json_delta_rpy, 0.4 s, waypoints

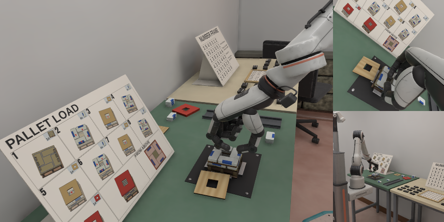R 528 282 74, 0 0 -100, 100 1 0, 4, tips 25 48 155, 25 85 157, 9 62 105, -14 57 93, -30 55 84. Base. Camera 419 871 483, 41 -81 -42, -90 -42 -9

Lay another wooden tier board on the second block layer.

{"arm": {"position": {"x": 12.5, "y": 59.7, "z": -37.6}, "rotation": {"roll": -17.6, "pitch": -1.4, "yaw": 3.2}, "grip": 0.19, "thumb": {"thumb_x": -0.8, "thumb_y": -14.2, "thumb_z": 0.3}, "index": {"index_x": -1.6, "index_y": 14.1, "index_z": -0.1}, "middle": {"middle_x": -0.4, "middle_y": -0.3, "middle_z": 0.0}, "ring": {"ring_x": 0.0, "ring_y": 0.0, "ring_z": 0.1}, "little": {"little_x": 0.4, "little_y": 0.1, "little_z": 0.1}}, "base": {"forward": 0.1, "left": 0.1, "turn_left": 0.0}}
